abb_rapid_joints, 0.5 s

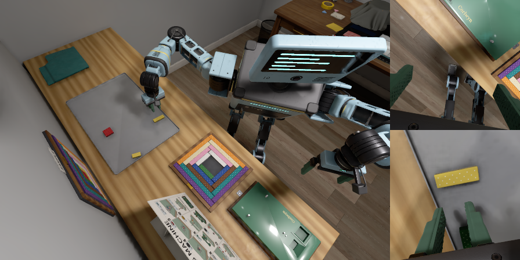R joints 112 129 -83 128 95 -85 -52, 201 -561 62, 0 1 -100, 78 -62 0, 28. L joints 156 37 -92 95 -61 105 -118, 478 182 295, 0 0 -100, 0 -100 0, 110. Torso joints 323. Base. Camera 825 -191 948, -52 -12 -85, -26 96 3
T_ROB_R: MoveAbsJ [111.9,129.2,-82.6,128.2,95.2,-85.0,-52.3], vmax, fine, tool0;
T_ROB_R: g_MoveTo 27.7;
T_ROB_L: MoveAbsJ [156.1,36.9,-92.3,95.2,-61.2,104.8,-118.3], vmax, fine, tool0;
T_ROB_L: g_MoveTo 110.0;
Set_torso [322.5];
Set_base [0.0,0.0,0.0];

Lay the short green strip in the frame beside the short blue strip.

T_ROB_R: MoveAbsJ [112.7,134.6,-87.9,116.3,94.1,-82.8,-69.0], vmax, fine, tool0;
T_ROB_L: MoveAbsJ [156.1,36.9,-92.3,95.2,-61.2,104.9,-118.4], vmax, fine, tool0;
Set_base [0.1,0.1,0.0];
